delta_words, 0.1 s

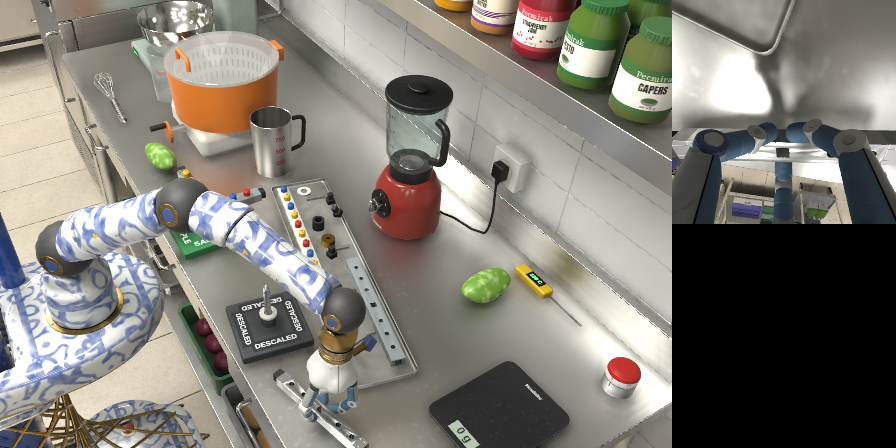R 2 1073 729, -10 99 -5, 21 -3 -98, 22, tips 0 -16 145, 12 4 143, -26 14 147. Base. Camera 1107, 1 65 76, 100 -2 0

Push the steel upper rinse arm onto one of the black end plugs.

R down 1 near 1 tipaway 0 close 15t500501500i493504498m514492494 B500500500
